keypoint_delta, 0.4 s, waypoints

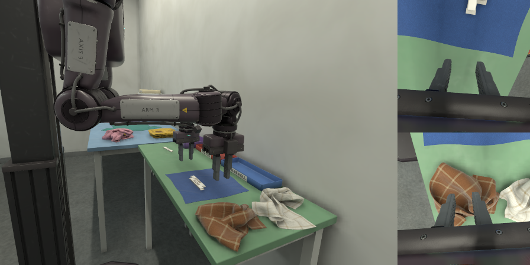R 75 243 559, 0 100 0, 90 0 43, 25. L -47 301 872, 0 100 0, -87 0 -49, 37. Base. Camera 365, 1 21 98, 100 -3 0

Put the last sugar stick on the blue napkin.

R500500500 L440498646503499500492499501 B500500500
